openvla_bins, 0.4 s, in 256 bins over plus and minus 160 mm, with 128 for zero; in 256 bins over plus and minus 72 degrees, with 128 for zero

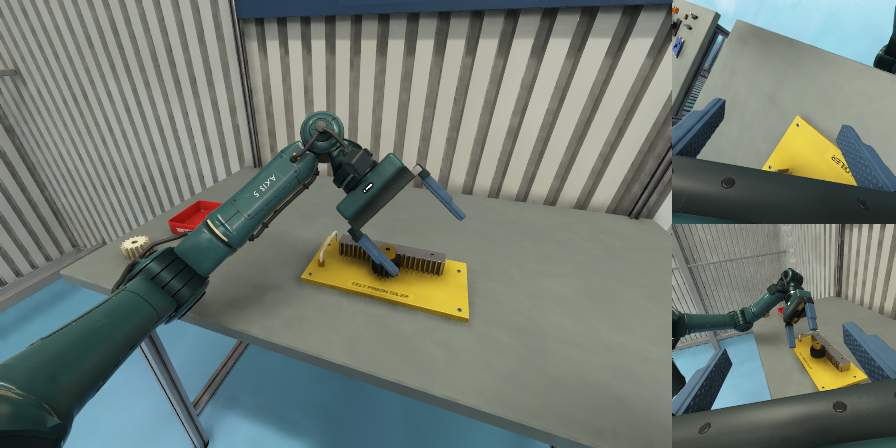R 325 -5 179, -81 -24 53, 57 -51 64, 110. L 123 24 412, 68 73 -8, -68 67 29, 110. Base. Camera 383, 0 -86 -52

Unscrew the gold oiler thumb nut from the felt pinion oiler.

128 128 128 128 128 128 255 144 144 143 159 140 158 255 128 128 128
